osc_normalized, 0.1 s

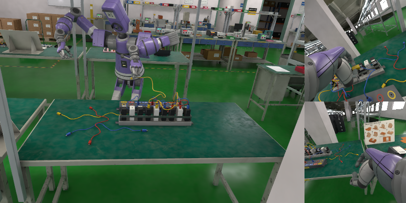R 406 -291 267, -5 63 -77, 100 3 -3, 9, tips 17 30 107, 18 64 108, 6 44 74, -10 40 66. L 554 245 225, 33 11 -94, -84 -42 -35, 2, tips 18 -34 106, 19 -57 108, 7 -45 63, -10 -43 56. Base. Camera 1883 639 692, -90 -18 -40, -22 97 7

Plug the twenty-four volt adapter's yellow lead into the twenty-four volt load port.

[0.000, 0.000, 0.000, 0.000, 0.000, 0.000, 0.81, 0.000, 0.000, 0.000, 0.000, 0.000, 0.000, 0.000, 0.000, 0.000, 0.000, 0.000, 0.000, 0.001, -0.011, 0.021, 0.053, -0.027, -0.070, 0.99, 0.000, 0.000, 0.000, 0.000, 0.000, 0.000, 0.000, 0.000, 0.000, 0.000, 0.000, 0.000, 0.000, 0.000, 0.000]
